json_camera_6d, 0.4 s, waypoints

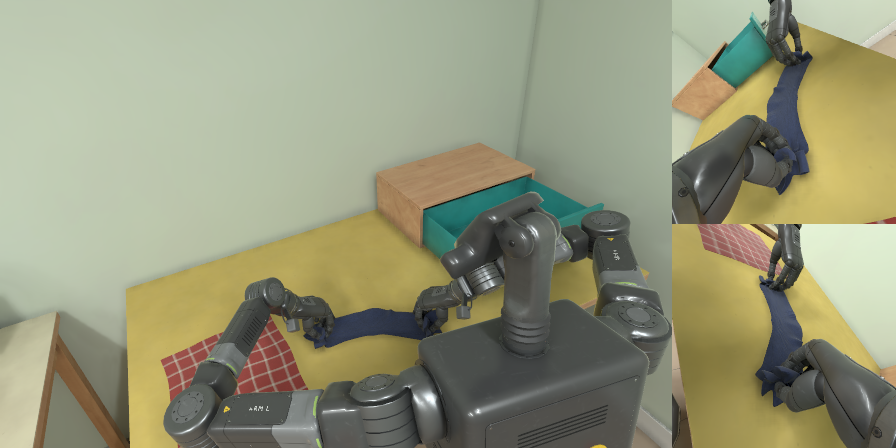R 241 265 1099, 5 83 56, -89 -22 40, 3, tips 16 40 122, 21 58 125, 4 58 124, -13 56 122, -27 58 109. L -39 288 1110, 13 82 56, -86 37 -34, 2, tips 16 -42 121, 21 -59 125, 4 -60 124, -12 -56 122, -28 -58 109. Base. Camera 857, -9 -83 -54
{"right": {"position": [0.241, 0.265, 1.099], "rotation": [-0.452, 0.520, -0.725, -0.891, -0.220, 0.397], "gripper": 0.003, "thumb": [0.016, 0.040, 0.122], "index": [0.021, 0.058, 0.125], "middle": [0.004, 0.058, 0.124], "ring": [-0.013, 0.056, 0.122], "little": [-0.027, 0.058, 0.109]}, "left": {"position": [-0.039, 0.288, 1.110], "rotation": [0.492, 0.439, -0.752, -0.861, 0.374, -0.345], "gripper": 0.002, "thumb": [0.016, -0.042, 0.121], "index": [0.021, -0.059, 0.125], "middle": [0.004, -0.060, 0.124], "ring": [-0.012, -0.056, 0.122], "little": [-0.028, -0.058, 0.109]}, "base": [0.000, 0.000, 0.000]}

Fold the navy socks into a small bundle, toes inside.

{"right": {"position": [0.241, 0.266, 1.101], "rotation": [-0.452, 0.520, -0.725, -0.890, -0.215, 0.401], "gripper": 0.000, "thumb": [0.019, 0.063, 0.111], "index": [0.020, 0.042, 0.119], "middle": [0.005, 0.051, 0.121], "ring": [-0.013, 0.054, 0.121], "little": [-0.027, 0.056, 0.109]}, "left": {"position": [-0.038, 0.289, 1.112], "rotation": [0.491, 0.438, -0.753, -0.862, 0.371, -0.347], "gripper": 0.000, "thumb": [0.019, -0.063, 0.111], "index": [0.020, -0.043, 0.119], "middle": [0.004, -0.053, 0.121], "ring": [-0.012, -0.055, 0.122], "little": [-0.028, -0.056, 0.109]}, "base": [0.000, 0.000, 0.000]}
